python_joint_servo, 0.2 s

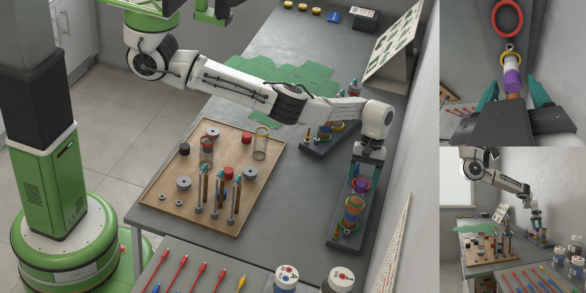R joints -7 77 -107 53 78 -85 -33, 927 230 931, 5 -34 -94, 99 14 0, 64. Torso joints 548. Base. Camera 938 -1114 2121, -26 71 -65, 92 38 6
arm.servo_j([-0.123, 1.336, -1.873, 0.921, 1.356, -1.481, -0.583])
arm.gripper.move(0.064)
torso.move(0.548)
base.move(0.000, 0.000, 0.000)

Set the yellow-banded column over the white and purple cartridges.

arm.gripper.move(0.066)
